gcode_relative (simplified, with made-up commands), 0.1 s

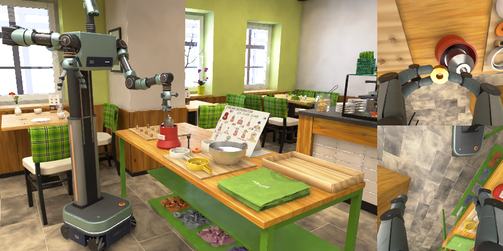R 392 -432 439, 0 0 -100, 0 100 0, 126, tips 0 -75 146, 12 74 147, -12 74 147. L 566 175 233, -1 0 -100, 81 -59 -1, 24, tips 0 21 129, 12 -20 131, -12 -19 131. Base. Camera 1737 -1405 562, -52 83 -21, 85 53 0

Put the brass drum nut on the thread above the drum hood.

T1 G91 G1 X0.4 Y0.1 Z-0.1
T2 G91 G1 X10.3 Y-9.5 Z-1.0 A0.1 B-0.1 C3.2 S9.1
